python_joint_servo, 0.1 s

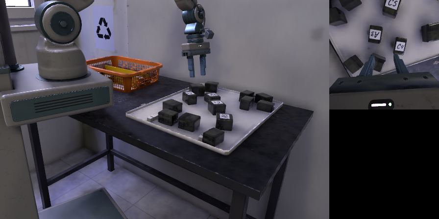R joints 2 37 -3 107 -17 36 -82, 554 -88 112, 1 -20 -98, -100 -1 0, 48. Torso joints 521. Base. Camera -158 -853 379, 54 75 -38, 82 -58 3
arm.servo_j([0.039, 0.647, -0.059, 1.869, -0.293, 0.623, -1.425])
arm.gripper.move(0.048)
torso.move(0.521)
base.move(0.000, 0.000, 0.000)

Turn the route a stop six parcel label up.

arm.servo_j([-0.210, 0.779, -0.210, 1.745, -0.564, 0.593, -1.334])
base.move(0.000, 0.000, 0.001)
